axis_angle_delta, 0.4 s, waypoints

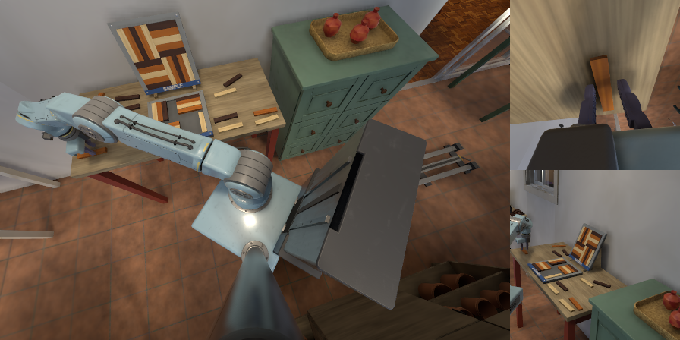R 761 149 39, 0 0 -100, -72 69 0, 30. Camera -33 135 685, 17 -32 -93, -88 -48 0

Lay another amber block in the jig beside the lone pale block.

position: 0.1 -0.1 -1.9; rotation: 0.17 -0.34 -0.92 0.3
